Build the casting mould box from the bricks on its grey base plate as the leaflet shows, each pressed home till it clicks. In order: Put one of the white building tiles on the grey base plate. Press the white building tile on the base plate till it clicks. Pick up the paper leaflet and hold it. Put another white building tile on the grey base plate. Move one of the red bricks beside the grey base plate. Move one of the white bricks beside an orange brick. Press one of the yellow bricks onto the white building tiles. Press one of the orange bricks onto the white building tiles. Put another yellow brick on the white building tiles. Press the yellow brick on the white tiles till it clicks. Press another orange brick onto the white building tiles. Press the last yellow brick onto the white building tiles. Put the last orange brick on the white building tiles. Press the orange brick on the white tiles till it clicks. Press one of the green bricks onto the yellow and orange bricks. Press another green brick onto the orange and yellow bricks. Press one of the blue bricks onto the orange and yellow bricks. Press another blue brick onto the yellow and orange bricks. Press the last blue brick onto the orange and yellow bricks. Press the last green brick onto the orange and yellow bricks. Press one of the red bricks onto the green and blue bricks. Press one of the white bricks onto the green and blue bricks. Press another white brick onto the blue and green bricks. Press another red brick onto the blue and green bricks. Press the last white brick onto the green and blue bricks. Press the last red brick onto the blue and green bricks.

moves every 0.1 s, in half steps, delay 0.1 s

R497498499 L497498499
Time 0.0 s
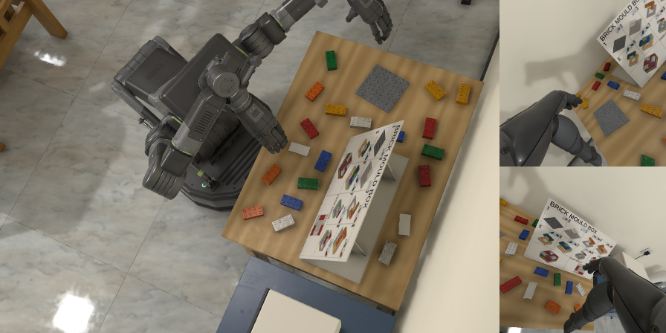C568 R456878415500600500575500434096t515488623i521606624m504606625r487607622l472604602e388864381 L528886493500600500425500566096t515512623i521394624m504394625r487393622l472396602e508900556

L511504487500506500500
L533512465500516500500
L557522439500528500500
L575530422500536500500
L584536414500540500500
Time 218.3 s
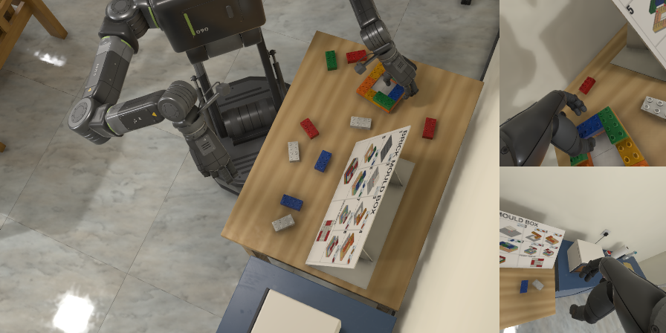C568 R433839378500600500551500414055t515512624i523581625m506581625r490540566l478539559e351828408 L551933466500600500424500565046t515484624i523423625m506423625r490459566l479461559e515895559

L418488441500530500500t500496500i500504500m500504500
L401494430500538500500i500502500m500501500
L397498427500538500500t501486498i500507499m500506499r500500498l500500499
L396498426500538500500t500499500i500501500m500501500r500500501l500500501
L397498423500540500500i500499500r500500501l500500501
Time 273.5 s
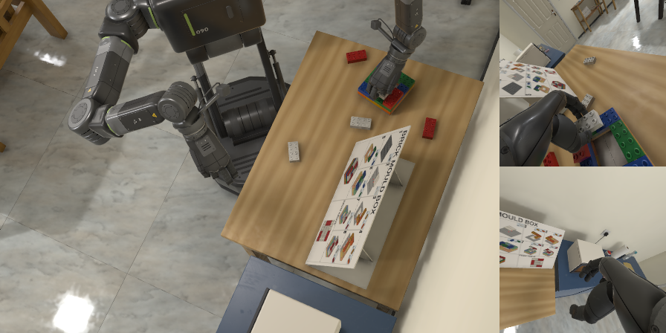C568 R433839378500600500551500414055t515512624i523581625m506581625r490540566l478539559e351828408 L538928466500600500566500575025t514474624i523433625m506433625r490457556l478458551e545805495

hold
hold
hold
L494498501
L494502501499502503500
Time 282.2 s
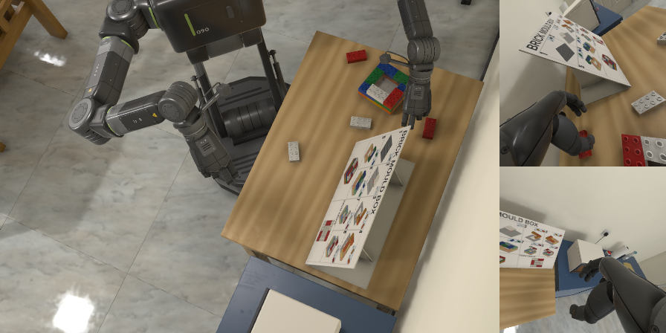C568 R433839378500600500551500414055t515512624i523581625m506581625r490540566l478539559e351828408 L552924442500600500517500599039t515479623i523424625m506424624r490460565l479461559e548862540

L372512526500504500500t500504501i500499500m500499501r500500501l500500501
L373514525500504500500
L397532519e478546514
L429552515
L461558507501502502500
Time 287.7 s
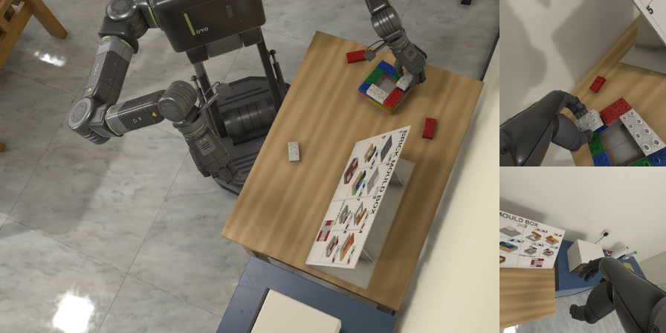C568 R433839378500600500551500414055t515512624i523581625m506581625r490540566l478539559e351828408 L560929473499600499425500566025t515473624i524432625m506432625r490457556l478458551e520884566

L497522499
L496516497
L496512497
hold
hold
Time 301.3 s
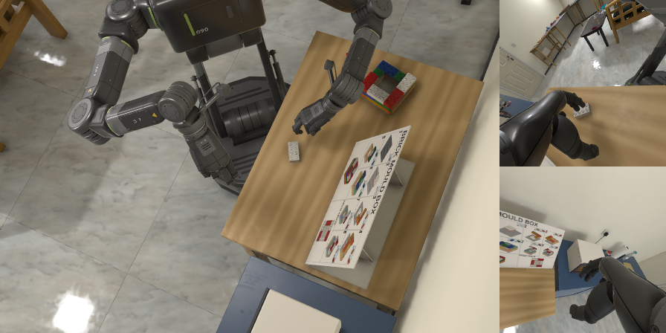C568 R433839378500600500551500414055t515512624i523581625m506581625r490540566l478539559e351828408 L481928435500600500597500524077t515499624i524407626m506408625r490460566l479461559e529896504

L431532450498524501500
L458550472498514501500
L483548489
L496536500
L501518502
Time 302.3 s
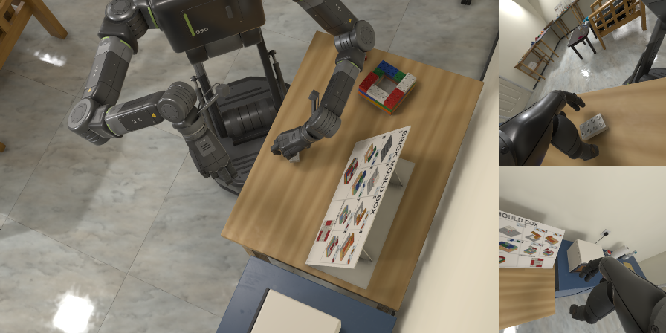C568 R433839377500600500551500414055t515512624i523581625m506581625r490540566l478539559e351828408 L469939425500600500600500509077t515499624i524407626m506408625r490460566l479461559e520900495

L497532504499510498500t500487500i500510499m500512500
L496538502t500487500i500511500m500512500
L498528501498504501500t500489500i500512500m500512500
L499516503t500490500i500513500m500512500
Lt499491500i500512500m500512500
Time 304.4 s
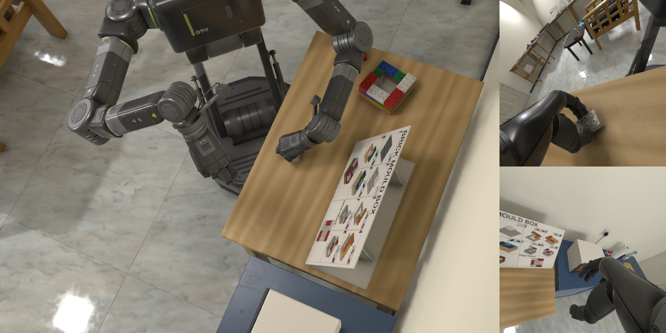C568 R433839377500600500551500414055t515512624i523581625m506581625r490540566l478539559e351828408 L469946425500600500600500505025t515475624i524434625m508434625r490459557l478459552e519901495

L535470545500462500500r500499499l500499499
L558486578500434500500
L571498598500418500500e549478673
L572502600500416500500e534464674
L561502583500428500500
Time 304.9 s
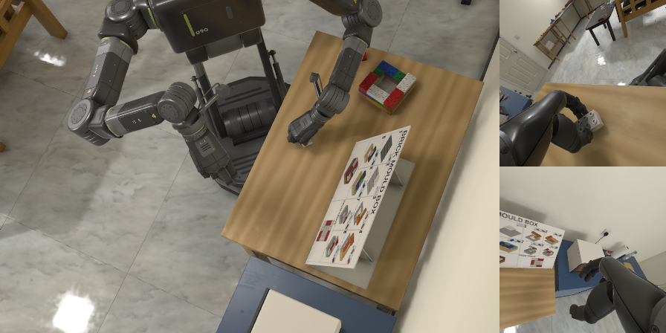C568 R433839378500600500551500414055t515512624i523581625m506581625r490540566l478539559e351828408 L481942442500600500586500551025t515475624i524434625m508434625r490458556l478458551e529896528

L547502564500444500500
L528502537500466500500
hold
L501500502501496497500
hold
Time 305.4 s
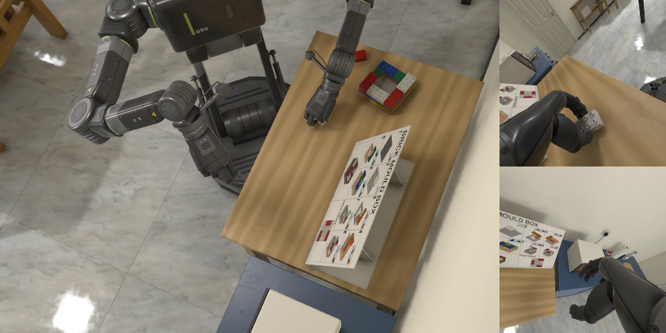C568 R433839378500600500551500414055t515512624i523581625m506581625r490540566l478539559e351828408 L489942453500600500564500577025t515475624i524435625m508434625r490458556l478458551e530890544

L498498501
L500492500
L500476500
L498456501
L498432501
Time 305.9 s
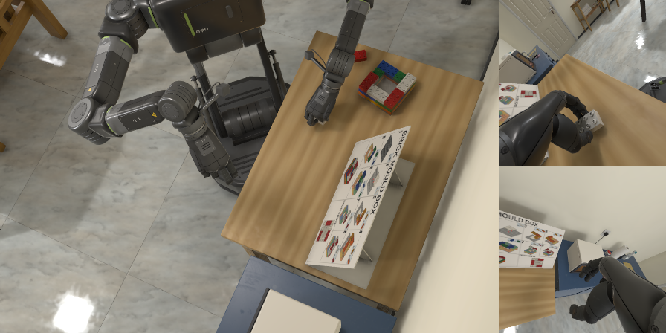C568 R433839378500600500551500414055t515512624i523581625m506581625r490540566l478539559e351828408 L490940453501600500563500578025t515475624i524435625m508434625r490458556l478458551e531889543

L509424509500510500500
L542438530500538500500e556418505
L573464550503564501500t505465486r500499499e562394511
L591482559503578501500e552398509
L595492561501582502500e532428501
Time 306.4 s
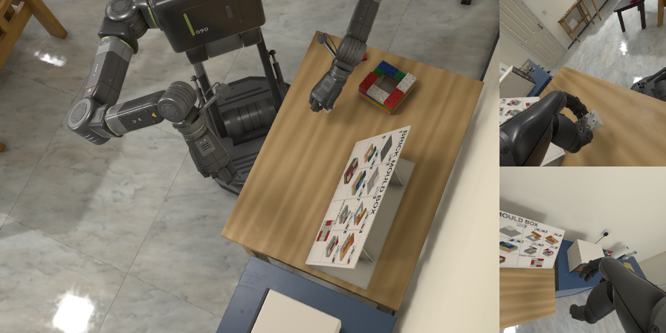C568 R433839378500600500551500414055t515512624i523581625m506581625r490540566l478539559e351828408 L499926460501600500583499555025t515475624i524434625m508435625r490457556l478458551e543870545

L598498562501586502500
L596498563501586502500
L597498565500586500500
L598500566502586499500
L598500566502588499500
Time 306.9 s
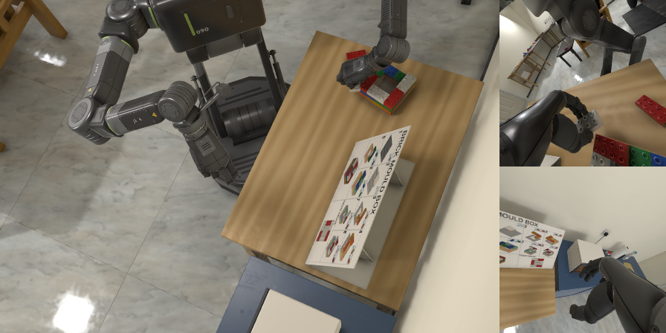C568 R433839378500600500551500414055t515512624i523581625m506581625r490540566l478539559e351828408 L524925476500600499599500484025t516475624i524434625m508435625r490457556l478458551e548859542

L591502563502582499500
L569510550502562499500
L544516533504540498500
L521510518504520498500
L505502506
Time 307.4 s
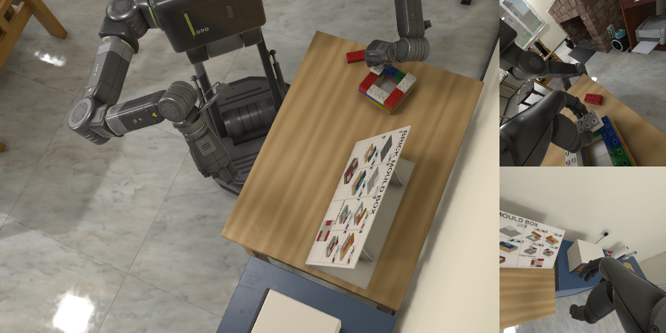C568 R433839378500600500551500414055t515512624i523581625m506581625r490540566l478539559e351828408 L542928488500600500576500435025t516475624i524434625m508435625r490457556l478458551e550854540

hold
hold
hold
hold
L498510501499502503500
L498522501498504505500
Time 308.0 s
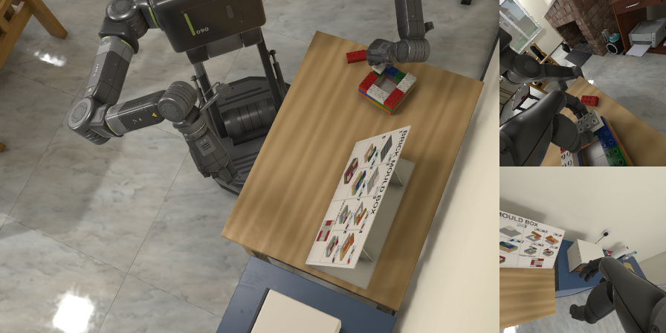C568 R433839378500600500551500414055t515512624i523581625m506581625r490540566l478539559e351828408 L542928489500600500575500434025t516475624i524434625m508435625r490457556l478458551e550855540

L497528499
L496524497
L496516500
L496510500
L497504499
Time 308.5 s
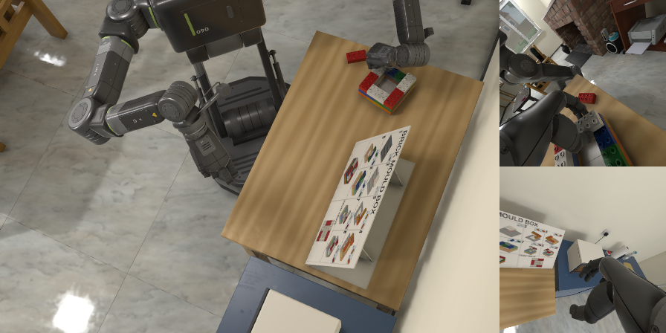C568 R433839378500600500551500414055t515512624i523581625m506581625r490540566l478539559e351828408 L541934489498600500574501433025t516475624i524434625m508435625r490457556l478458551e548861539

hold
hold
hold
L498498501i498516495m497519492
L498498501500502500500
L496500502
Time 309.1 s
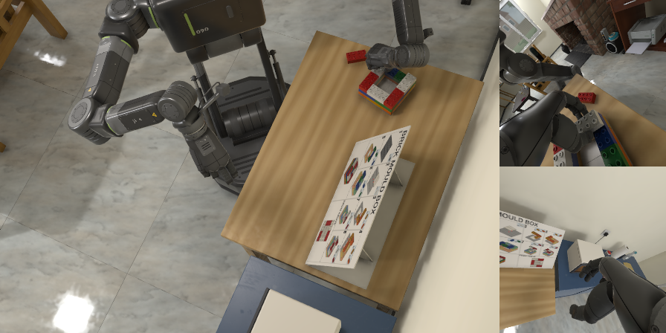C568 R433839378500600500551500414055t515512624i523581625m506581625r490540566l478539559e351828408 L541934489498600500574501433025t515475624i525434625m505435625r490457556l478458551e548861539

L496502502m500518493
L496508502
L498516501
L498520501
L498524501t503465486i497518494m500518492
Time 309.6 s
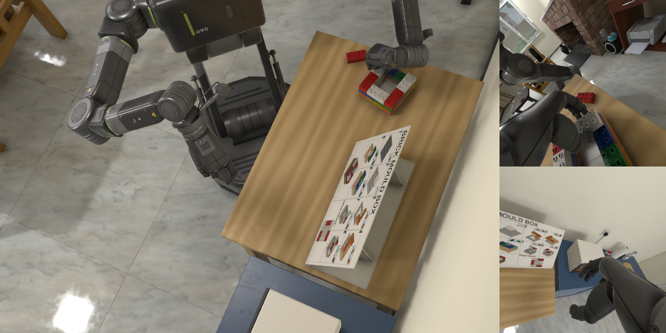C568 R433839378500600500551500414055t515512624i523581625m506581625r490540566l478539559e351828408 L541935489498600500574501432025t516475624i525434625m505435625r490457556l478458551e548862539

L498526501
L498528501
hold
L498524501
L498514501
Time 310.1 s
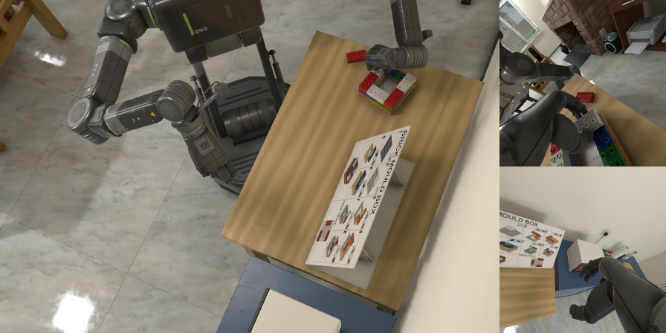C568 R432839378500600500551500414055t515512624i523581625m506581625r490540566l478539559e351828408 L541936489498600500574501432025t516475624i524435625m506435624r490457556l478458551e548863539

L498504501
L498502501
hold
hold
hold
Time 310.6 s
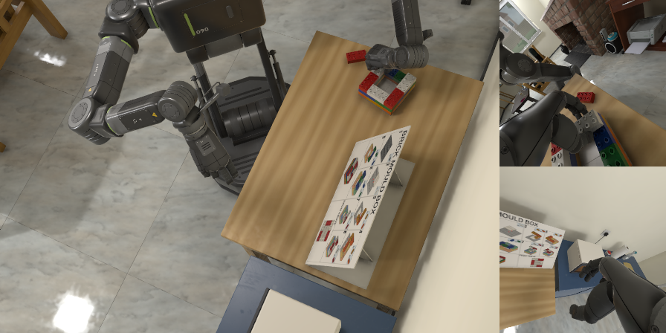C568 R433839378500600500551500414055t515512624i523581625m506581625r490540566l478539559e351828408 L541936489498600500574501432025t515475624i524435625m506435625r490457556l478458551e548862539

L497502499499496498500t501481495i498509498m500509497
L497500499500494496500t500499500i500500501m500501500
Lt500501500i500499500m500499500
Lt501501500i500498500m500499500
Lt501501499i500498499m500498499
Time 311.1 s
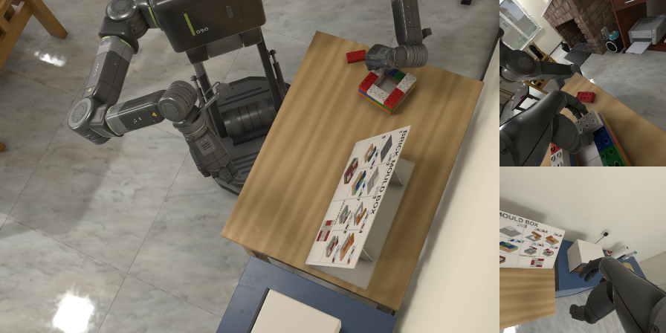C568 R433839378500600500551500414055t515512624i523581625m506581625r490540566l478539559e351828408 L541936489500600500575500434030t515478624i524433625m506433625r490457556l478458551e548862540

Lt500502500i500497500m500498500
Lt500507500i500492500m500491500r500501504l501502502
L498492501t500511500i500487500m500487500r500501503l500501503
L498476501t500508500i500490500m500489500r500502506l501502505
L496458497500494500500r500501504l500501504
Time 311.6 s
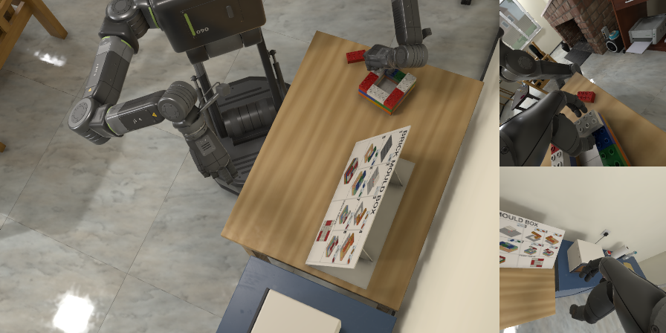C568 R433839378500600500551500414055t515512624i523581625m506581625r490540566l478539559e351828408 L541934489500600499575500434052t515487624i524420625m506420625r490459560l478460554e549860540

L484458486502466499500l500500502
L469464471500436500500r500500502l500500502
L460480462500418500500r500500502
L456490462500412500500r500500502
L450496474500408500500r500500502l500500501
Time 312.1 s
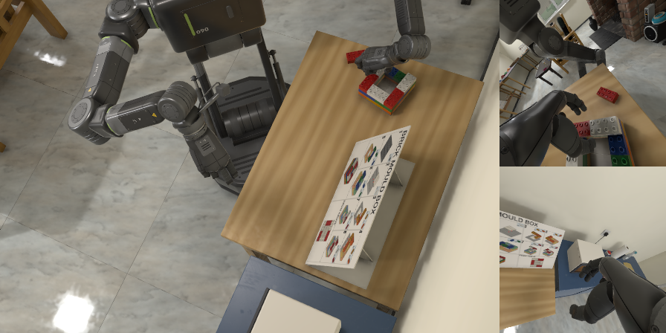C568 R433839378500600500551500414055t515512624i523581625m506581625r490540566l478539559e351828408 L534927481500600500598500482054t515488624i524419625m506419625r490459564l478460558e548858545

L450498490498406501500
L461498520498406501500l501500501
L476498544500408500500r500500501
L486498559500408500500e369558617
L490498559500410500500e338580596
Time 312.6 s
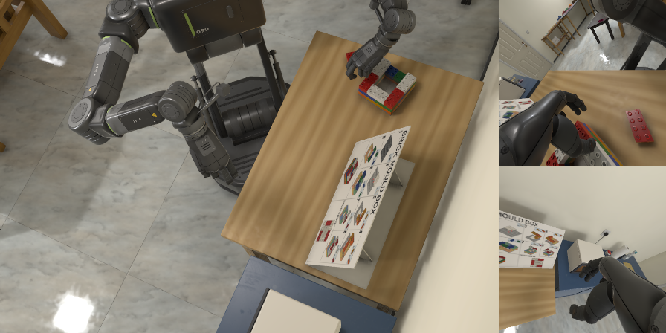C568 R433839378500600500551500414055t515512624i523581625m506581625r490540566l478539559e351828408 L526927487500600500580500560054t515488624i524419625m506419625r490459566l479460559e524873571

L490498559500408500500e315590569
L489500557500408500500e308578543
L491504556502408499500e317554525
L492510554502412499500
L492528545500428500500e369502512
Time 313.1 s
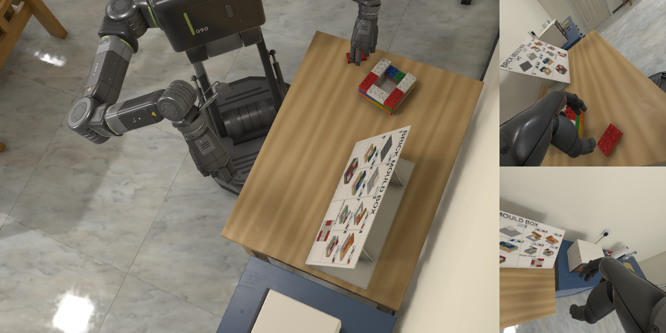C568 R433839378500600500551500414055t515512624i523581625m506581625r490540566l478539559e351828408 L524928502500600500511500599054t515488624i524419625m506419625r490459566l479460559e478889582

L494546532500450500500e405500500
L498550517500474500500e444508491
L499542503e476512488
L501524497
hold
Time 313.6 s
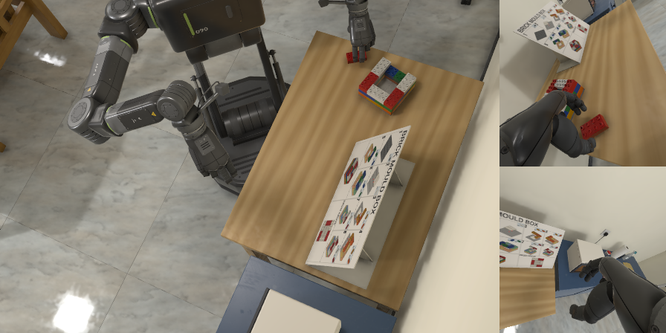C568 R433839378500600500551500414055t515512624i523581625m506581625r490540566l478539559e351828408 L523938507500600499488501599054t515488624i524419625m506419625r490459566l479460559e464890580

L499500498
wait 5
L501500497
hold
hold
L499498498
hold
L499510498t500494500i500506500m500505500
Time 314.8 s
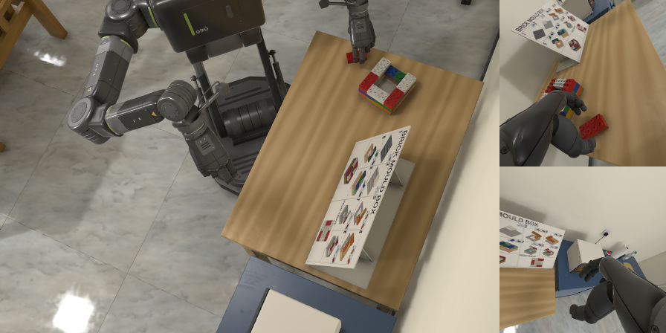C568 R433839378500600500551500414055t515512624i523581625m506581625r490540566l478539559e351828408 L523939507500600499488501599054t515488624i524419625m506419625r490459566l479460559e464890580

L500530500503498501500t500488500i500511500m500511500
L502540499t500488500i500512500m500512500
L501534497t500490500i499512500m500512500
L501520497t500491500i499510500m500511500
Lt500502500i500501500m501500500
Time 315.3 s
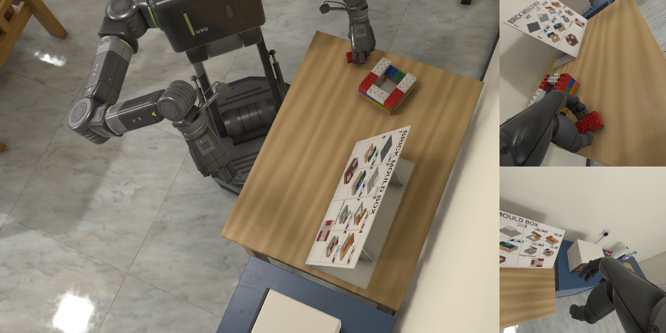C568 R433839378500600500551500414055t515512624i523581625m506581625r490540566l478539559e351828408 L523946507500600500487500599028t515476625i524434626m506433626r490459566l479460559e464892579

L498504501t501488497i499505498m500504498r500500499l500500499
Lt503474491i498511496m499510495r500500497l500500497
L500500500t504465486i498517494m499516493
Lr500500497l500500498
Lt504466487i498519494m499517493r500500497l501499498
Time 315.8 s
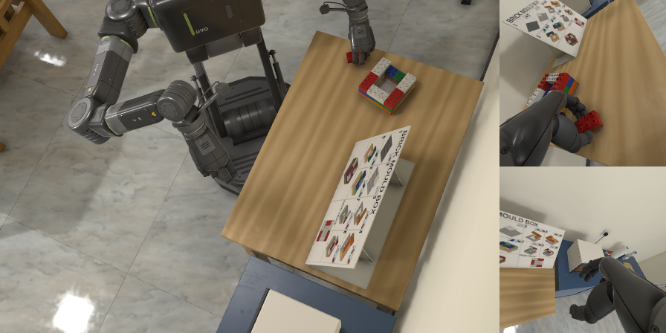C568 R433839378500600500551500414055t515512624i523581625m506581625r490540566l478539559e351828408 L523946507500600500487500599025t515474624i524434625m506433625r490459563l479460556e464892579

Ll501499498
L499488498r500500497l500499498
L499468498
L499440498r499500497l500500498
L499412498e515480517
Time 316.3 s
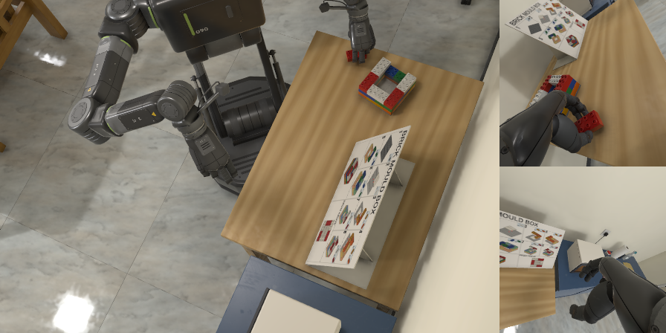C568 R433839378500600500551500414055t515512624i523581625m506581625r490540566l478539559e351828408 L523940507500600500487500599025t515474624i524434625m505434625r490459559l479459553e465890580

L508412520500510500500r500499498l500499498e526464529
L525434561500528500500e535450538
L548460558501544502500e563480517
L571482511498552501500r500499499e603528473
L582494449498556501500e644542448
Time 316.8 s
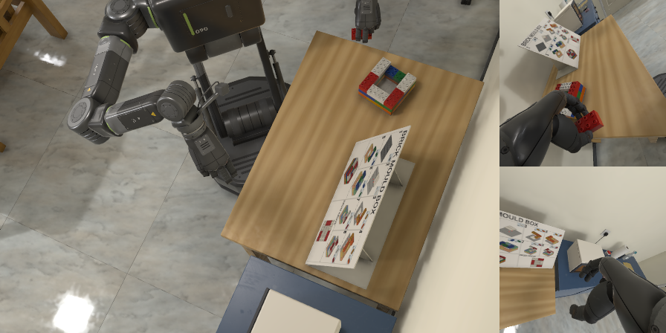C568 R432839378500600500551500414055t515512624i523581625m506581625r490540566l478539559e351828408 L532926515500600500514500599025t515474624i524434625m505434625r490458557l478458551e478886584

L578500408500556500500
L567498386502554499500
L563498379502554499500
L554502395500548500500
L541510422500536500500
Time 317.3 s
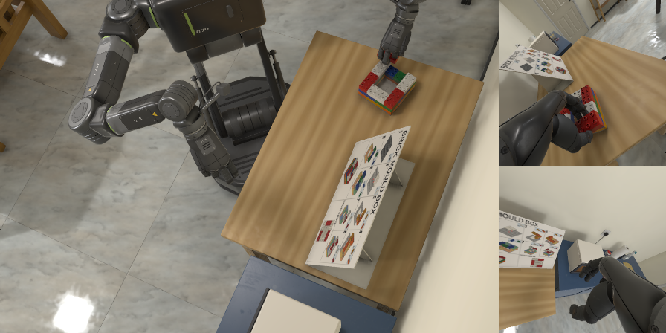C568 R433839378500600500551500414055t515512624i523581625m506581625r490540566l478539559e351828408 L550926489499600500558500582025t515474624i524434625m505434625r490458556l478458551e518887565

L522512455499522498500
L508504480
hold
hold
L498498501
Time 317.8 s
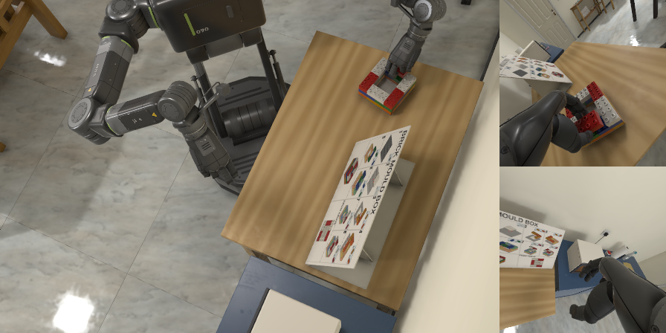C568 R433839378500600500551500414055t515512624i523581625m506581625r490540566l478539559e351828408 L553928484500600500565500576025t515474624i524434625m505434625r490458556l478458551e525886559

hold
hold
L498500496508498512500
L498504496517498520500
L498508496515498517500
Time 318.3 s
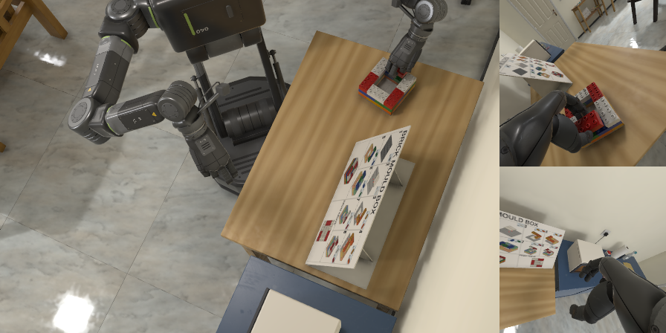C568 R433839378500600500551500414055t515512624i523581625m506581625r490540566l478539559e351828408 L553928483493600505565500576025t515474624i524434625m505434625r490458556l478458551e528885556

L499510498
L499508498
L503502496
L503500496
L503498496
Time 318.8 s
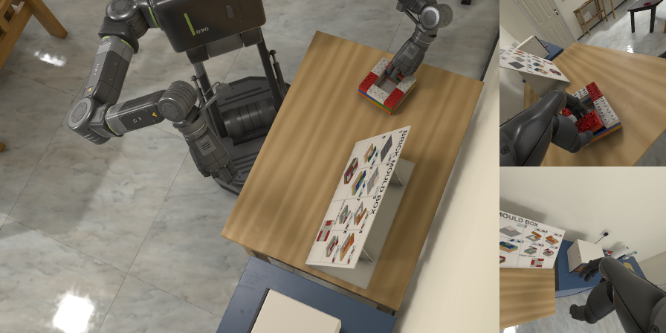C568 R433839378500600500551500414055t515512624i523581625m506581625r490540566l478539559e351828408 L554930483490599508564500577025t515474624i524434625m505434625r490458556l478458551e529885554

hold
L499500498
L496504502495500496500
L495506503494500492500
L493506504491500491500
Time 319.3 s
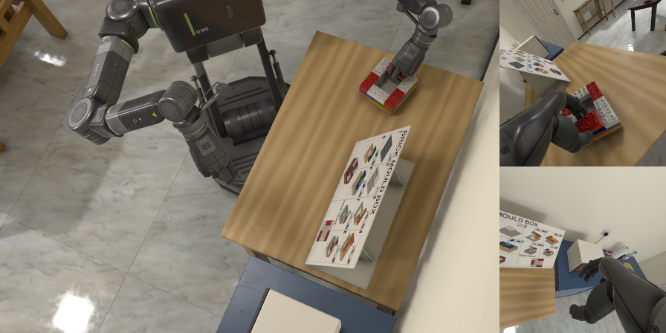C568 R433839378500600500551500414055t515512624i523581625m506581625r490540566l478539559e351828408 L554932483492600506564500577025t515474624i524434625m505434625r490458556l478458551e528885555

L493506504491500491500
L496504505495500494500
L496500502498500496500
hold
hold
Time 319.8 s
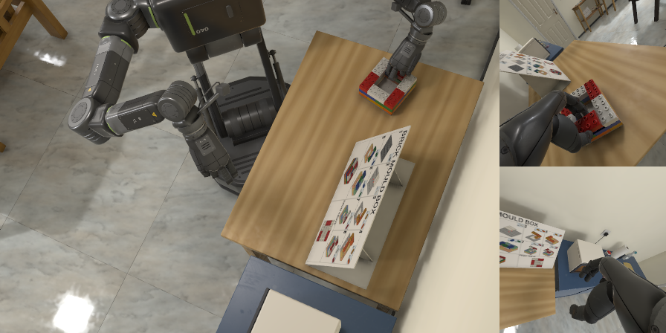C568 R433839378500600500551500414055t515512624i523581625m506581625r490540566l478539559e351828408 L553933483497600502564500577025t515474624i524434625m505434625r490458556l478458551e525887558

hold
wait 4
L496504502
L495510503
L495510503
hold
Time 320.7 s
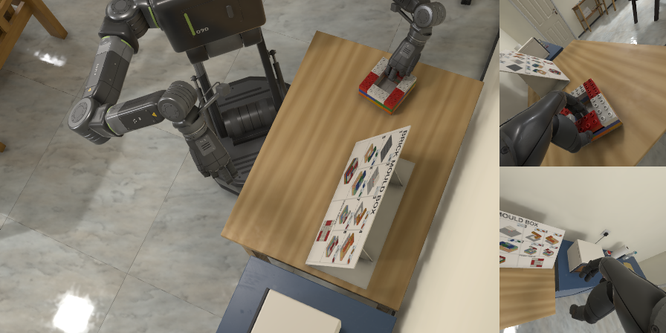C568 R433839378500600500551500414055t515512624i523581625m506581625r490540566l478539559e351828408 L553934483497600502564500577025t515474624i524434625m505434625r490458556l478458551e524887558

hold
Li497519493m500516494r499499499
hold
L498500501
L499500503
L501500502
L501502502
L501506502
L498512501
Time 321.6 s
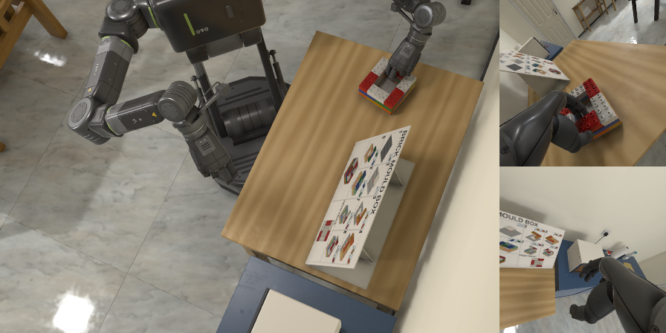C568 R433839378500600500551500414055t515512624i523581625m506581625r490540566l478539559e351828408 L553934484497600502564500577025t515474624i524434625m506434625r490457556l478458551e524887558

L498518501
L498524501
L498528501
L498530501
L499528503
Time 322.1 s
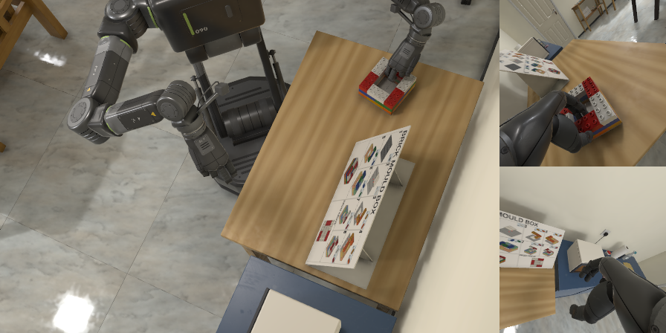C568 R433839378500600500551500414055t515512624i523581625m506581625r490540566l478539559e351828408 L553935483498600501564501576025t515475624i524435625m506435624r490457556l478458551e524888557

hold
L501520502
L501508502
L499504503
L499504503
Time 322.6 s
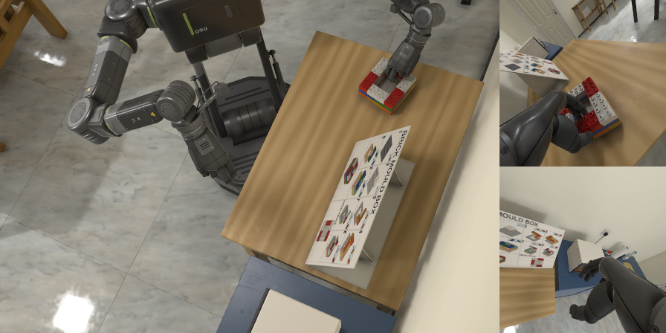C568 R433839378500600500551500414055t515512624i523581625m506581625r490540566l478539559e351828408 L553935483497600502565500576025t515475624i524435625m506435624r490457556l478458551e524888557

hold
Lm499516493
hold
Lt503473491i498514496m500512495
L498502501498500496500t501490498i499505499m501504499
L498500501497502495500t500501500i500499500m500499500
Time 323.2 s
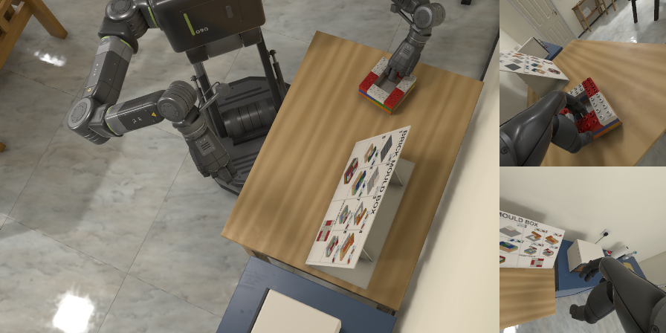C568 R433839378500600500551500414055t515512624i523581625m506581625r490540566l478539559e351828408 L553935483498600501565501576026t515476624i524434625m506434624r490457556l478458551e524888558

L496500500497502495500t500501500i500499500m500499500
Lt500501500i500499500m500499500
Lt500502500i500498500m500498500
Lt500505500i500494500m500494500r500501501l500501501
L498496501t500510500i500489500m500489501r500501502l500500503
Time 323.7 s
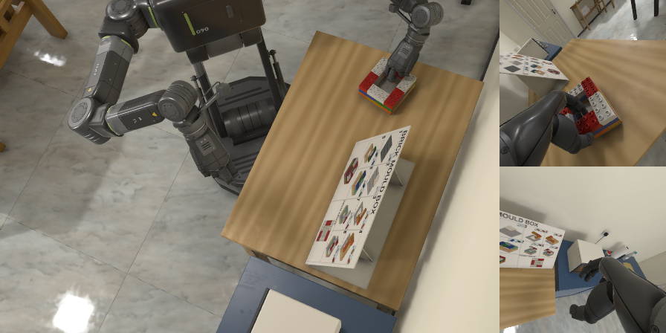C568 R433839378500600500551500414055t515512624i523581625m506581625r490540566l478539559e351828408 L553935484500600500565500576034t515480624i524430625m506430625r490458556l478458551e523888559

L500492500t500509500i500489500m500489501r500502506l501502505
L499478498i500492500r500501504l500501503
L503462496500498500500t500502500l501502504
L527448491500490500500r500500502
L555442480500480500500m500499500l501501503
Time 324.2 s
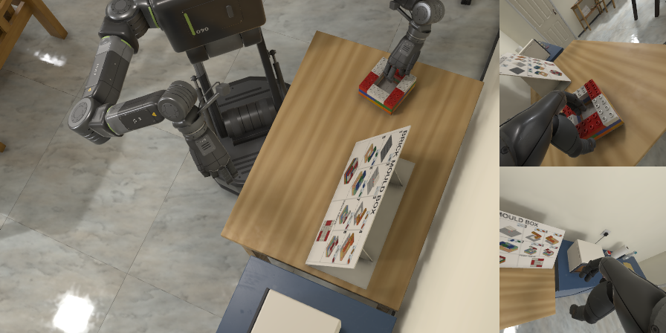C568 R433839378500600500551500414055t515512624i523581625m506581625r490540566l478539559e351828408 L555929483500600500563500578054t515488624i524419625m506420625r490459562l479461557e525886558

L580444472500470500500r500500502
L594450465500464500500t500499500r500500502
L602454463500462500500r500500502l500500501
L599456464500464500500r500500502
L582464471501470497500r500500502
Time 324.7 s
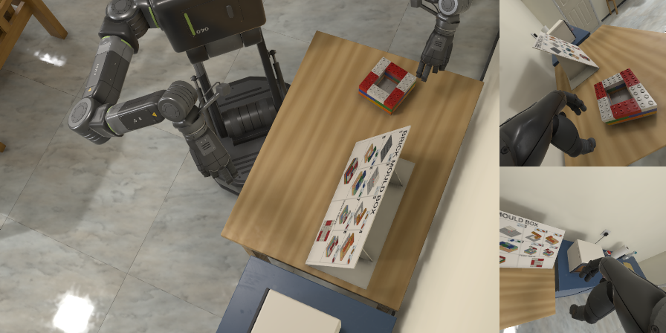C568 R433839378500600500551500414055t515512624i523581625m506581625r490540566l478539559e351828408 L579917475499600500538501593054t515488624i524419625m506419625r490460565l479461560e536879548

L559472479501476497500
L530484489
L510492497499494498500
hold
hold
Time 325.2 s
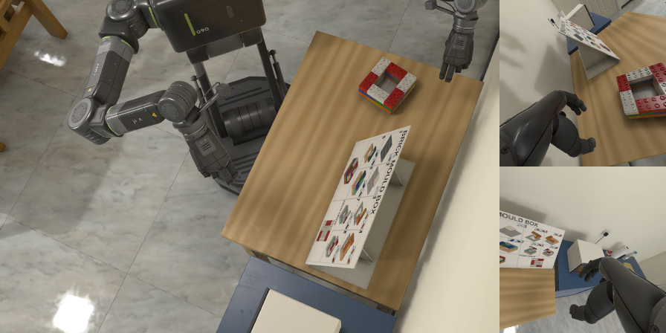C568 R433839378500600500551500414055t515512624i523581625m506581625r490540566l478539559e351828408 L587913472500600500527500596054t515488624i524419625m506419625r490460566l479461560e540876545

hold
hold
hold
hold
hold
